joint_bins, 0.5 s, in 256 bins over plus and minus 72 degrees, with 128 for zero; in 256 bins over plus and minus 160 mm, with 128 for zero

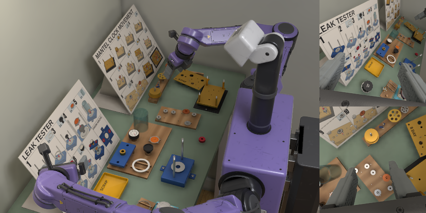R joints 68 108 118 129 52 93 30, 403 -475 207, 33 -22 -92, -56 -83 0, 56. L joints 146 50 28 92 23 -66 124, 563 193 343, 19 -85 -50, -94 -31 16, 94. Torso joints 786. Base. Camera 51 1129 1461, 19 -73 -66, -97 -24 0

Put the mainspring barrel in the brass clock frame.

124 106 116 96 122 110 127 152 128 128 128 128 128 128 128 255 128 128 128 128
